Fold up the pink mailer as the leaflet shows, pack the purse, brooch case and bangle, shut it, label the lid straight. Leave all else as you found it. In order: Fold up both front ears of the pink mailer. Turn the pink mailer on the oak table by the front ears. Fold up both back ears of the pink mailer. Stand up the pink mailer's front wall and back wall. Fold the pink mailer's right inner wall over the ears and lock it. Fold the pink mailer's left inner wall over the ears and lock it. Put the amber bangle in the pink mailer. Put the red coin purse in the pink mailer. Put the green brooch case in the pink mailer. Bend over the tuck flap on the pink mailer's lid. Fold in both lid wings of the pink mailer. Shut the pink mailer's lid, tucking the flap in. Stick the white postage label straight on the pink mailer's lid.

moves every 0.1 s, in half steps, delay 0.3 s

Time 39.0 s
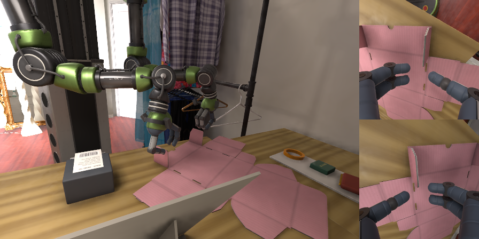C519 R495577383526594523554466577030t500476629i512523631m488523631e404512380 L533576432484594471561533572030t500524630i512477631m488477631e449514470

R571524397501496468500 L621524469472502495500
R573520395503498472500 L622520462476500495500
R573520393503498474500 L620522461476498495500
R567532397505500476500 L612532459476494493500
R558540407505500478500 L596540464476492491500
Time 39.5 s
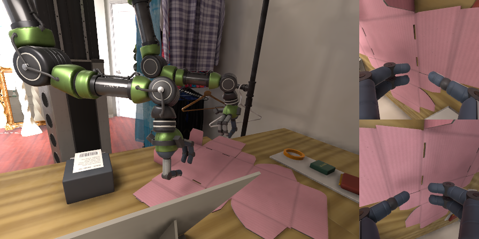C519 R509581362543587524542457580030t500476629i512523631m488523631e407512376 L557581426483586452565547560030t500524630i512477631m488477631e470512464

R537534436503502484500 L565530475
R516518465502502490500 L534516488
hold
L500500500498498498500
hold
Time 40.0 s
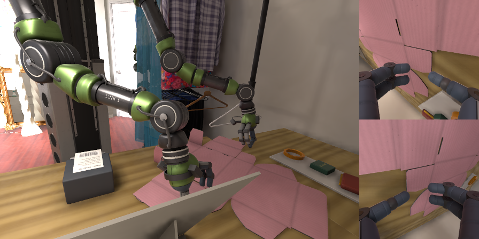C519 R522588345555579528535448578030t500476629i512523631m488523631e418508369 L577588419488578439565553555030t500524630i512477631m488477631e491505460

L498498498
R500502500 L498502498
R500514502 L498512496
R500526504 L496524496
R500534506 L494534496
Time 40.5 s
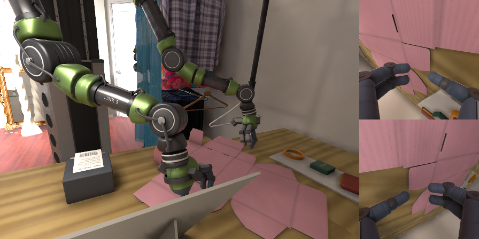C519 R522588344556578527535448578030t500476629i512523631m488523631e419508368 L578588419489578438565553555030t500524630i512477631m488477631e493504460

R500536506 L492536496
R502526508 L492526494
R505514512 L490514490
R507506514 L485506487
R509504516t500499502 L483504485t500502501
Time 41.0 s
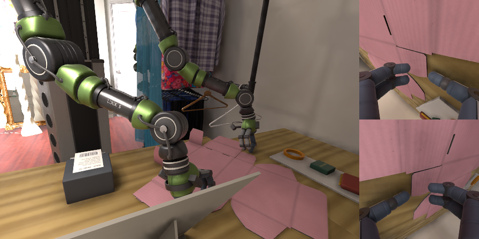C519 R523593345556578527535448578030t500476629i512523631m488523631e421507368 L577594418489578438565553555029t500524630i512477631m488477631e496502459

R509504516t500498502 L483504485
R509504516 L485504485t500503502
Rt500497503 L487504489t500504502
Rt500497503
hold
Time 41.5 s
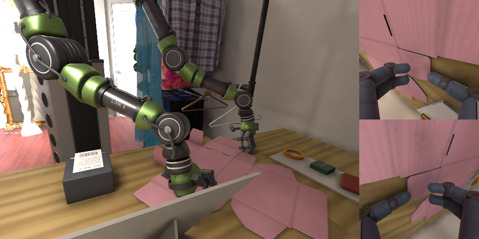C519 R524594347556578527535448578028t500478628i512523631m488523631e423506368 L576594416490578438565552555028t500522628i512477631m488477631e495503458

R504506508 L492506492
R504500508 L492500492t500501503
R504494508 L490494492
R504488510 L490488492t500500503
R504482508t500500502 L490484492
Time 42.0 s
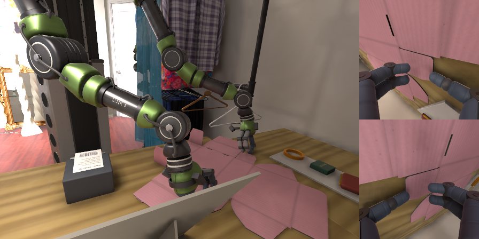C519 R525594347556579526536449578031t500475629i512523631m488523631e424506368 L575594415490578439565552556031t500525629i512477631m488477631e494503458

R504480508t500502501 L490480490t500497501
R504476508t500505500 L490478490t500494499
R507470512t500507499 L488472491t500493498
R509466516t500509498 L483468489t500491497
R511464518t500510497 L481468485t500490496
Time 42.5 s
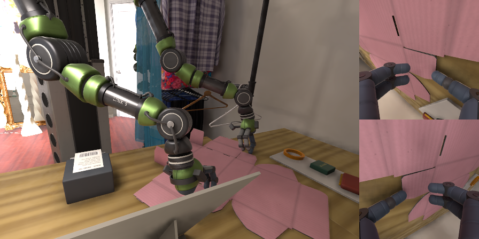C519 R525592348555579526536449578036t500470632i512523631m488523631e423506369 L575591415490578439565552556036t500530633i512477631m488477631e492504458

R513466519t500512496 L481470481t500489496
Rt500513495 L481482483t500488495
R509488516t500513495 Lt500489496
Rt500512496 Lt500491497
Rt500509497 Lt500494499
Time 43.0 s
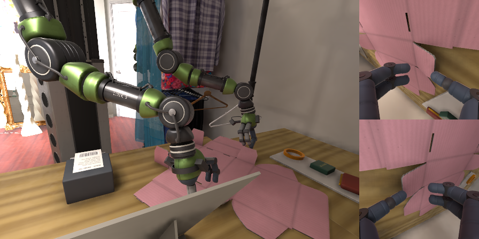C519 R526585349556579526536449578035t500471632i512523631m488523631e421507370 L574584413491578439565551556033t500527630i512477631m488477631e488506459

Lt500497501
Rt500503501 Lt500499503
Rt500500502 Lt500501504
R500506510t500498504 Lt500503505
R507496518504498498500t500497504 L479500487498502504500t500504505
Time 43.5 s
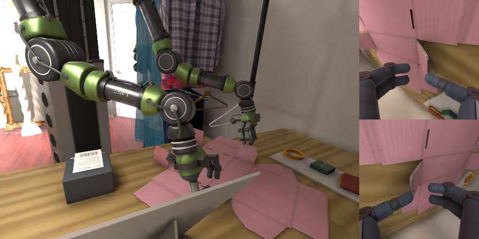C519 R527583350556579526535449578024t500482625i512523631m488523631e421507370 L574583412490578438565552555023t500518625i512477631m488477631e488506459

R515482529506498498500t500496505 L471486475496502506500t500505505
R524474541508496494500t500495505 L462476462492504508500t500505504
R530474549512496491500t500495505 L456476454490506510500
R534482553516494489500t500494505 L454484450487506513500t500505504
R536492554518494489500t500493506 L452494448485508515500
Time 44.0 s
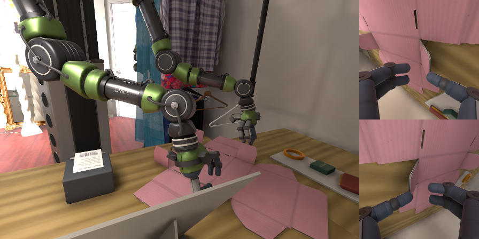C519 R528581351556578527534448578025t500481627i512523631m488523631e421507370 L573581411490578438565552555027t500521628i512477631m488477631e487506459

R537506556518494489500t500491506 L450508448483508515500t500507504
R535518557516494491500t500489506 L452520450485506515500t500509505
R532530553514494491500t500487506 L454532452489506513500t500511505
R528540549512496493500t500485507 L456542456490504510500t500513506
R532540545510496494500t500489504 L464540458490504506500t500510503
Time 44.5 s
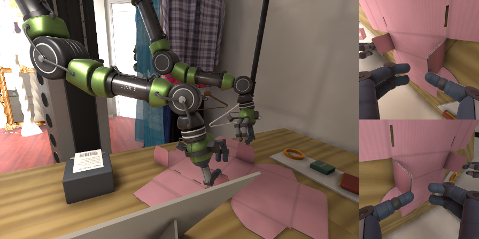C519 R535576361560571536528439574023t500483627i512523631m488523631e424506371 L565576401482571432564561547023t500518628i512477631m488477631e484507458

R526540541508496494500t500495501 L466540463492504504500t500505501
R520546535506496494500t500499499 L467546467492504504500t500502500
R515552529506496494500t500502498 L473550473492502504500t500499499
R511542520506498496500t500504498 L481542481494502504500t500497498
Rt500504498 Lt500496498
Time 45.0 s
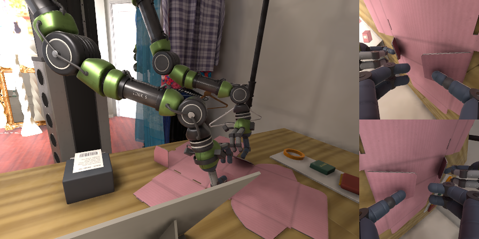C519 R542584370562566543523433570038t500468634i512523631m488523631e431503372 L558584393476566429562567541037t500531633i512477631m488477631e484507456

Rt500502499 Lt500497499
R498508504500500500500 L492508498t500499500
R492488496492504506500t500499501 L498488506508496496500
R483464487483508515500 L509466516519492487500
R473450469473512521500 L521450531527486479500
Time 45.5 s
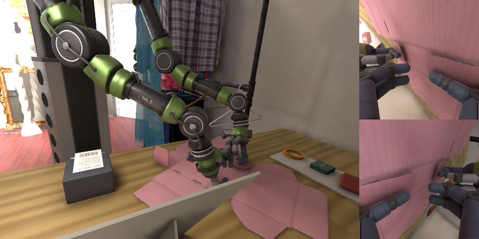C519 R544590373563564545521431569030t500476629i512523631m488523631e438499371 L556590390474563427561569538030t500524629i512477631m488477631e487506454

R464444454469514523500 L534444543531486475500
R455456444469516521500 L540456554529486477500
R451472436471514521500 L547470558527486479500
R451490434475512519500t500501500 L549490562525488481500t500499500
R453506434477512517500 L549506562523488481500
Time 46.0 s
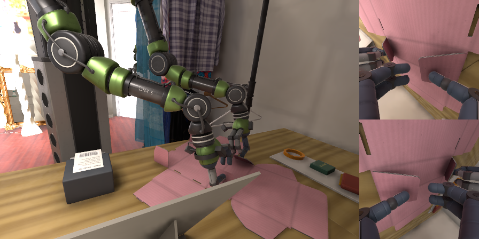C519 R540584368557575532531444576031t500475630i512523631m488523631e433502373 L560584395485575436565557551030t500525630i512477631m488477631e480508456

R464510452483508513500 L536510546517492485500
R477506471 L521506529
L507502512506498496500
hold
hold
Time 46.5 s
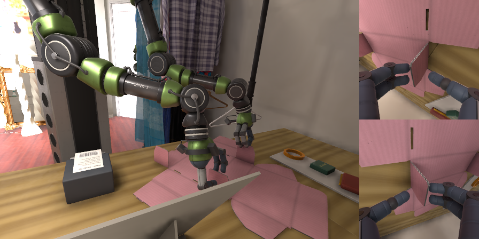C519 R532583356550585515543461581030t500476630i512523631m488523631e429504373 L569583406499585447566540564030t500524630i512477631m488477631e479509457

L498498500
hold
R498498500
R498484500 L498482500
R496464500 L496464500500498500500m500501500
R486462507500502500500t500501500i500499500m500499500 L496456504498482504500t500499500i500501500
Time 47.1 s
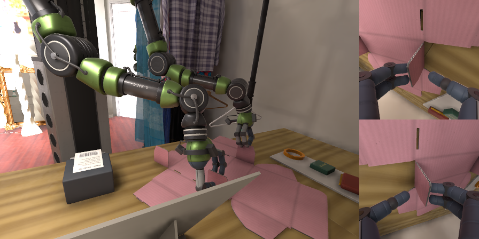C519 R531583355549586514544462582030t500476630i512523631m488523631e428504373 L570583407500586449566538565030t500524630i512477631m488477631e480509457

R475470517 L492460508498460510500
R465482526498502498500 L492468510497440516500
R459488530 L492474510497430520500
R457494530496502498500 L494480510497426520500
R457496530 L494484508497426520500
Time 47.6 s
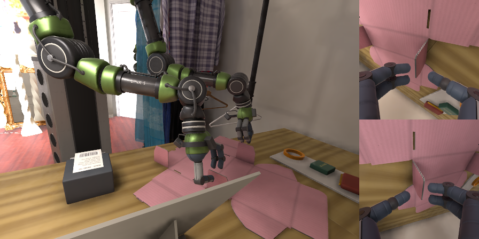C519 R529578356549586513544462581029t500477630i512522631m488523631e426506374 L569577408504586448557541572028t500523630i512478631m488478631e478509457

R457496530496502498500 L496488506497426520500
R457496532496502496500 L496490504495424522500
R455498532496504496500 L496492502495424522500
R457498532496504496500 L496494500495424522500
R457498532496504496500 L496496498495426522500
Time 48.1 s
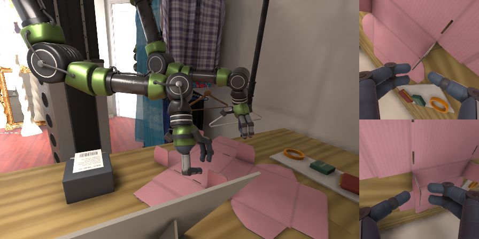C519 R521577362550586510545464582028t500477630i512522631m488522631e416509376 L569574410518586451510548587028t500523630i512478631m488478631e478509457

R457500532496504496500 L496496498495426522500
R457502534494504496500 L496496496495426522500
R459502534492504494500 L496496496495426524500
R460504536490504494500 L498494494495426524500
R462502536490504492500 L498496494495426524500
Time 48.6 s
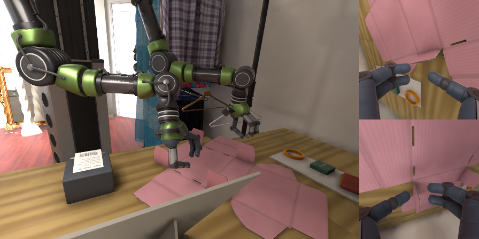C519 R513577368553585506546465581028t500477630i512522631m488522631e407512379 L569573410528587460459549577028t500523630i512478631m488478631e482508455

R460502538490504492500 L496494494497426524500
R462498538488504493500 L496494494497426524500
R462496538488504493500 L496494492497426524500
R462494538486504493500 L496494492495426524500
R462492538486504493500 L496496492495426524500
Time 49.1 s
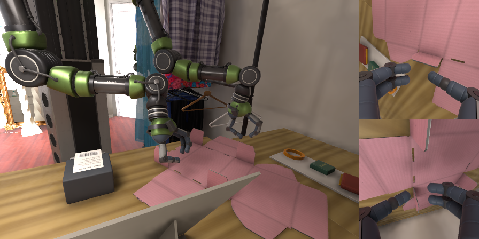C519 R506577375556583499547469582028t500477630i512522631m488522631e398513380 L569573409531591472420541545028t500523630i512478631m488478631e487506452

R462490538488504493500 L496496492495426524500
R462490536488502493500 L496496492495426524500
R464488536488502493500 L494498494495426524500
R462490536488502495500 L494500494497426524500
R462490536488502493500 L496502494497426524500
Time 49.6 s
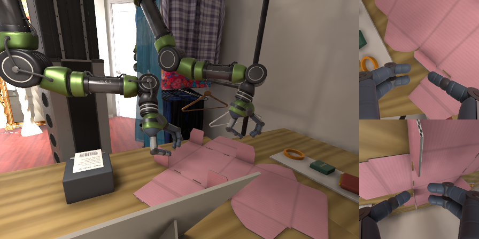C519 R499576382560579490548474584028t500477630i512522631m488522631e392514380 L568572407527595484404527498028t500523630i512478631m488478631e491503451

R460492536486502493500 L498506494497426524500
R459496534486502493500 L496510496497424524500
R463506532484500491500 L496516498497424524500
R467518528482500491500 L496518498497426524500
R477518521484500493500 L498516498497444518500
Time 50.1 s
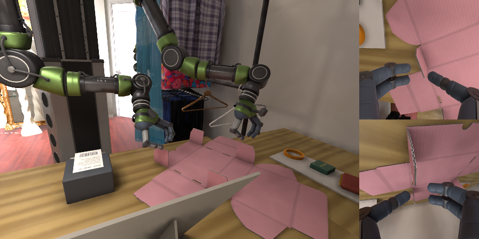C519 R491574389564575482548479585028t500477630i512522631m488522631e387514378 L568573407517598493414511451028t500523630i512478631m488478631e494502451

hold
hold
R496502502
R496500500 L496498500500498500500
hold
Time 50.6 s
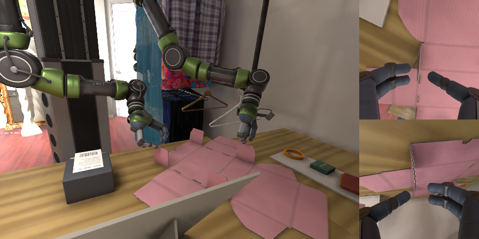C519 R487577393567570474548486587028t500477630i512522631m488522631e387514378 L568576406506600496439500421028t500523630i512478631m488478631e496501452

hold
R506512492t500503500i500497500m500497500 L496512502t500497500i500503500m500503500
R513524485t500502499i500498499m500498499 L496528502t500498499i500502499m500502499
R521534479t500508496i500495498m500495498 L496540502t500493497i500505498m500505498
R521534477500498498500t500502499i500499499m500499499 L496542502500498500500t500498499i500501499m500501499
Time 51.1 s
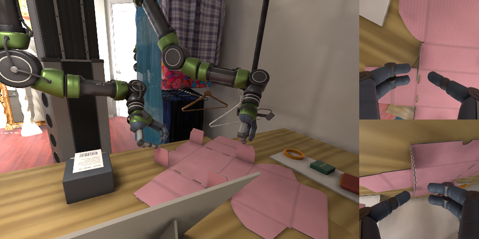C519 R486577393567570474548486587028t500477630i512522631m488522631e387514378 L567576406506600496440500420028t500523630i512478631m488478631e496501452

R515526483t500506498i500496499m500496499 L496530502t500494498i500504499m500504499
Rt500500502i500499501m500498501 Lt500500502i500501501m500502501
R502504496500500500500t500502500i500498500m500498500 Lt500498500i500502500m500502500
Rt500501502i500498501m500498501 Lt500499502i500502501m500502501
Rt500504501i500496501m500496501 Lt500496501i500504501m500504501
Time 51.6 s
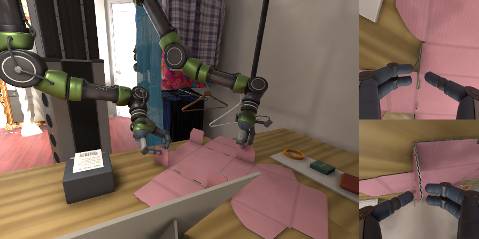C519 R490583390568569475547486587017t500483627i512518629m488518629e389514379 L567583407505600496440500420017t500517628i512483629m488482629e497500451

Ri500496501m500496501 Lt500496501i500504501m500504501
Rt500504500i500495500m500495500 Lt500495500i500505500m500505500
Rt500505500i500495500m500495500 Lt500495500i500505500m500505500
Rt500505500i500495500m500495500 Lt500495500i500505500m500505500
Rt500505500i500495500m500495500 Lt500495500i500505500m500505500
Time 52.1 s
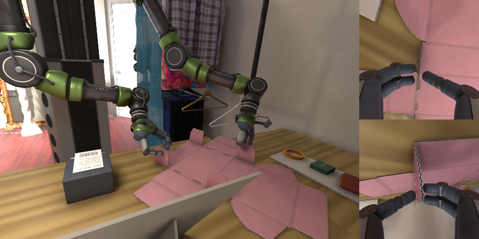C519 R491583389568569475547486587010t500487629i512514631m488514631e389514380 L567584407505600496440500420010t500513630i512486631m488486631e498500452

Rt500505500i500495500m500495500 Lt500496500i500505500m500505500
Rt500502499i500498499m500498499 Lt500497497i500502498m500502498
Rt500508494i500494496m500494496 Lt500491493i500506495m500506495
R498500500t500513489i500490493m500490493 Lt500486488i500510492m500510492
Rt500514488i500488492m500489492 Lt500486489i500511493m500511493
Rt500514490i500488493m500489493
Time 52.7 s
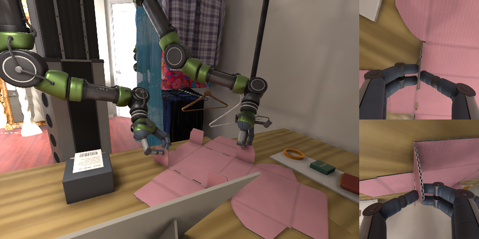C519 R490583389568569475547486587000t500492630i512509631m488508631e389514380 L567584407505600496440500420000t500508630i512492631m488492631e498500451

Rt500513491m500489494 Lt500488491
hold
R498500500 L496500500
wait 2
R498500500
hold
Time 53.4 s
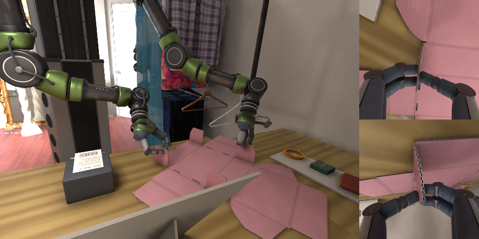C519 R491583389568569475547486587000t500494628i512508630m488507630e389514380 L567584407505600496440500420000t500506627i512492629m488492629e498500452

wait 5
R504496496509500512500 L492494504491500488500
R510494492517500523500 L486492509481500477500
R515492487525500531500 L479492513474500465500
R515492485528500535500 L477490515470500461500
R515494485530500537500 L477492515470500459500
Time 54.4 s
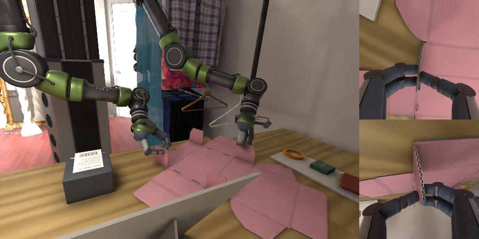C519 R491583389567570475547486587000t500494628i512508630m488507630e390514380 L567584407506600495440500420000t500506627i512492629m488492629e497501452

R517494485530500539500 L477492515470500459500
R519496485530500539500 L477496515470500461500
R521498483530500539500 L477496515468500459500t500488492i500512492
R521500483530500539500 L475500515468500459500
R521502483530502539500t500512492m500487493 L475502517468500459500
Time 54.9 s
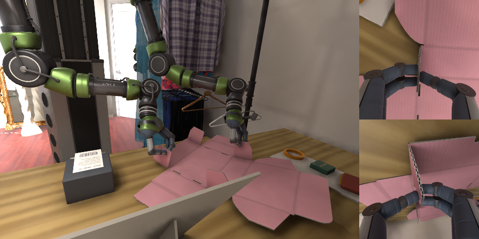C519 R493583387548587489551482584000t500493628i512507630m488508630e395513381 L564583409530593478440500420000t500506627i512492630m488492629e478510460

R521506485532502539500 L475506517468500459500
R521510485530502537500 L475508517470500461500
R519512485523500529500 L475512517479500471500
R517514485513500517500 L475516515
R517516485 L475520515i500513490m500510495
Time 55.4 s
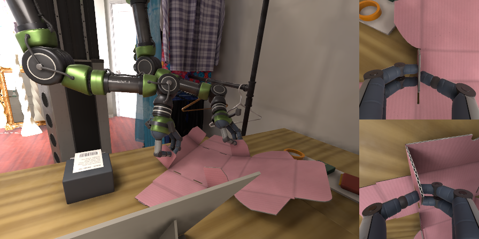C519 R497583384524597507556480581000t500493627i512506630m488509630e409511382 L561582412553575461440500420000t500507628i512491631m488492629e462513466

R517518485 L475524515
R517522485 L473526515
R515522487 L475528513
Rt500511494m500486491 L480526507t500487491i500512495m500511495
R506516494
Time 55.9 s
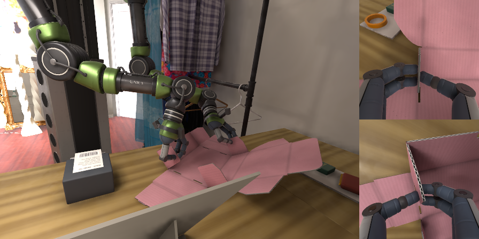C519 R501584382512598516558480579000t500494627i512506629m488509630e420508381 L557583414562564455441500419000t500506628i512491630m488492629e455514468

hold
hold
L494518498
hold
Rt500509496i500491495m500487491 Lt500489493i500511495m500510494
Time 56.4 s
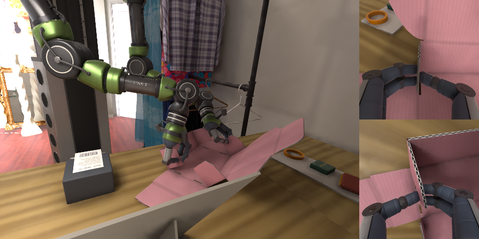C519 R503586380512598517558480579000t500494626i512507629m488509631e423507380 L555584416563563455441500419000t500506627i512491629m488492630e453514468

Rt500506499i500493497m500489493 Lt500492496i500509497m500508496
R500510500t500504500i500494498m500490493 Lt500494497i500508498m500507497
R504516496t500503501i500495499m500491494 Lt500495498i500507498m500506497
R510522492t500502501i500496499 L496516498502502504500t500496498i500506498m500505497
R512528489m500492494 L492522502506502510500t500496499m500505498
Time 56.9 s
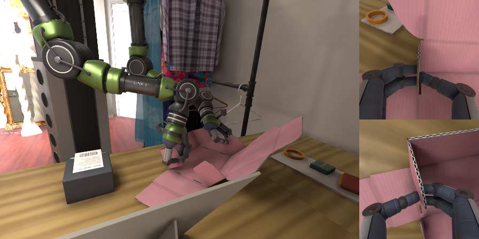C519 R503586380512598517558480579000t500494627i512507629m488509631e423507380 L555584416563563455441500419000t500506627i512491629m488492630e453514468

R514532489t500502501i500497499 L486526507511502516500t500497499i500505498m500504498
R512534489m500493495 L482532509513500517500m500504499
R510532490 L480532511513500517500m500503499
R506524494 L480532511511500516500i500504499
Ri500498499 L480532511509500514500
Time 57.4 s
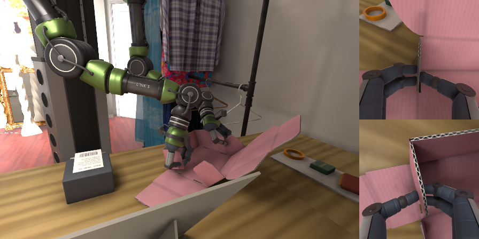C519 R505589379512598517558480579000t500493628i512507630m488509630e426505380 L554586416560567456440500420000t500507628i512491630m488492630e453514468

L486530509
Ri500498500 L490524504t500498499
Lt500499500i500502499m500502499
Rt500503499
Rm500494496
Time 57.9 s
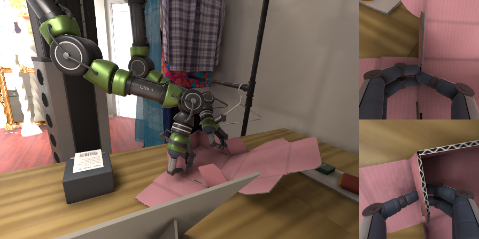C519 R507593377512598517558480579000t500492630i512507630m488508630e430504380 L551592419553575460441500420000t500504627i512493630m488494629e454514468

L500502500i500502500
Lm500501500
Lt500500501i500501500m500500501
Rt500504498i500497498m500493495 L498494500t500501501i500499500
Rt500509494i500493496m500489493 L498470500t500505502i500496501m500496501
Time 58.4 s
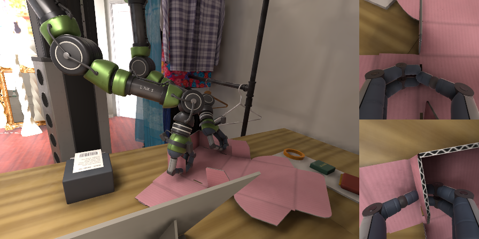C519 R507593377512598516558480579000t500492630i512507630m488509630e430504380 L550594419552576461440499420000t500504627i512494629m488495629e455514468

Rt500514490i500490494m500486490 L500444500502500502500t500512502i500489501m500489501
L510428504505500522500t500517501i500485500m500485500
Rt500513492 L522426505512498542500i500487500m500487500
L538432496521498557500t500508500
L547438484529498565500
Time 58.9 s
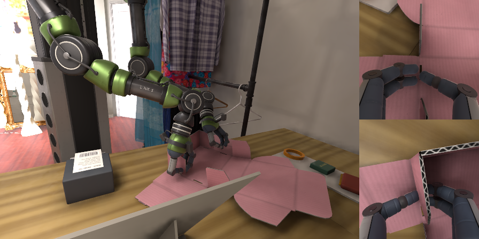C519 R507593377512598516558480579000t500493628i512507630m488508629e430504380 L550589419552576461441499420007t500512630i512488631m488488631e453514468

R498506500 L553442468539498564500i500499500m500499500
R498508500 L552446458547498560500
R498508500 L544468454552498554500
R496508500 L534490458554498546500
L519502471541498532500
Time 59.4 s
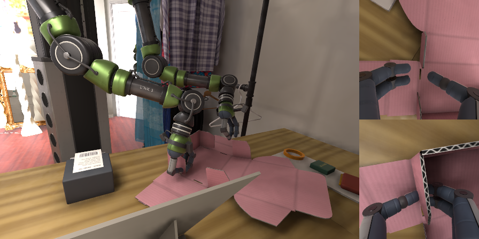C519 R507593377512598516558480579000t500493628i512507629m488508629e430504380 L558578417519595475444490418027t500523630i512478631m488478631e471512465

hold
hold
L498498498504500502500
hold
hold
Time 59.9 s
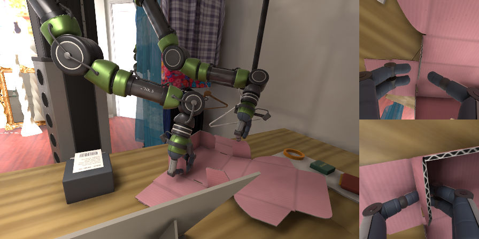C519 R507594377512598516558480579000t500493628i512507629m488508629e430504380 L563576411494600503446499416027t500523630i512478631m488478631e495502453

hold
L498498500
hold
L496508500t500499500
L496524498t500495498i500503499m500503499
L496540496500502500500t500497500i500503500m500503500
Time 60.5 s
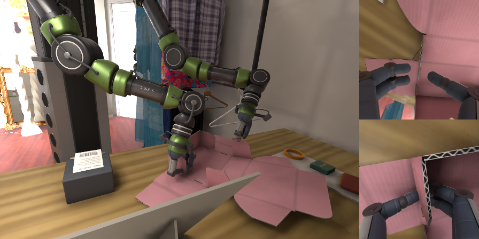C519 R507594377512598516558480579000t500493628i512507629m488508629e430504380 L563576411494600504446500416027t500523630i512478631m488478631e496501452

L496548496t500496498i500503499m500503499
L494544496t500492496i500507498m500507498
Lt500499500i500501500m500501500
L496512498t500496499i500503499m500503499
Lt500503503i500499502m500499502
